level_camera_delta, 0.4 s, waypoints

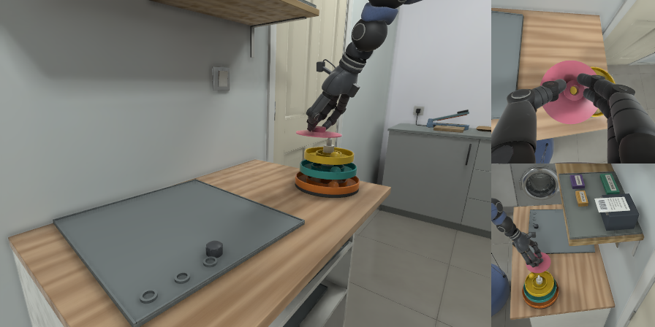R 212 106 824, -28 84 46, 74 -11 66, 24, tips 0 -24 176, 15 16 176, -15 30 179. Base. Camera 1167, 0 27 96, 100 0 0

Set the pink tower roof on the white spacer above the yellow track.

R545501551501509499485t500510497i500500500m500485496 B500500500
